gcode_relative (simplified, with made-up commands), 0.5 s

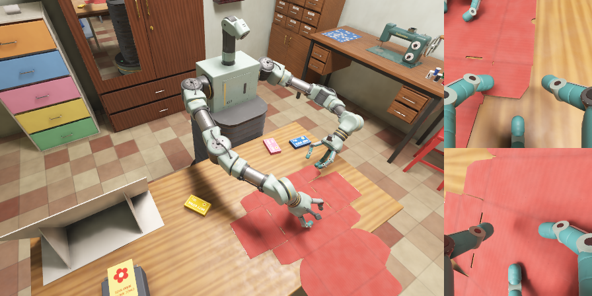R 727 -54 26, 26 59 -76, -30 -70 -65, 64, tips 0 -42 147, 34 17 146, -37 16 146. L 558 149 46, 3 -76 -64, -85 -36 38, 66, tips 0 41 146, 36 -21 146, -35 -21 146. Base. Camera 942 -610 876, -59 37 -71, 53 85 1

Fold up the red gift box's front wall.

T1 G91 G1 X-0.2 Y0.3 Z2.7 A0.0 B0.0 C0.0 S77.8
T1 M100 (index) 2.5 4.6 -0.8
T1 M100 (middle) 2.0 5.8 -0.7
T2 G91 G1 X0.0 Y0.0 Z0.0 A0.0 B0.0 C0.0 S66.2
